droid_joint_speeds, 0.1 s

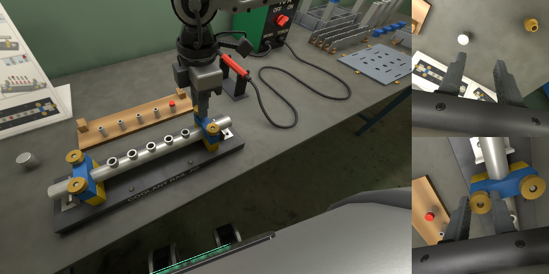R joints 113 31 -109 111 -73 77 158, 391 -95 109, 0 0 -100, -99 -11 0, 26. L joints 109 73 -81 116 -78 111 -101, 362 332 216, 8 6 -99, -56 83 0, 37. Torso joints 322. Base. Head -17 54. Camera 111 -22 386, 57 -18 -80, -30 -95 0

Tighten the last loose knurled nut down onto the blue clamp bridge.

[0.01, -0.02, -0.01, 0.01, -0.02, 0.01, 0.05, 1.00, 0.00, 0.00, 0.00, 0.00, 0.00, 0.00, 0.00, 0.66, 0.000, 0.000, 0.000, 0.00, 0.00, 0.00]
